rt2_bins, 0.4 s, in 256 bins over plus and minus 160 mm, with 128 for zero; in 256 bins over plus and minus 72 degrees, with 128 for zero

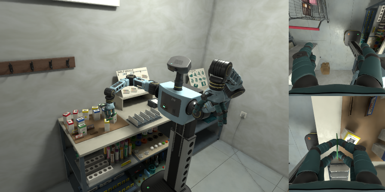R 412 -396 183, 2 -1 -100, 4 -100 2, 0, tips 19 -5 130, 19 7 131, -19 7 130, -19 -6 130. L 341 438 582, 0 0 -100, 0 -100 0, 112, tips 19 66 131, 19 -66 131, -19 -66 131, -19 66 131. Base. Camera 1016 792 969, -58 -71 -40, -79 61 6

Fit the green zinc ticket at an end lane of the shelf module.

0 88 150 128 128 128 129 255 128 128 128 128 128 128 128 128 128 128 128 128 128 128 128 128 128 128 0 128 128 128 128 128 128 128 128 128 128 128 128 128 128 128
